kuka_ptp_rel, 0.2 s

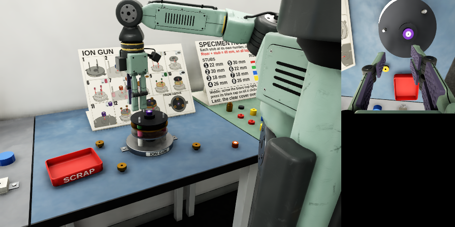R joints 35 110 -79 101 112 -95 -32, 676 162 151, 1 0 -100, -98 -21 -1, 44. Torso joints 597. Base. Camera -15 299 418, 86 -31 -40, -34 -94 1

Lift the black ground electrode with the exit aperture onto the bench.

PTP_REL {A1 4.33, A2 -2.01, A3 1.15, A4 3.45, A5 -1.22, A6 -0.46, A7 -7.01}
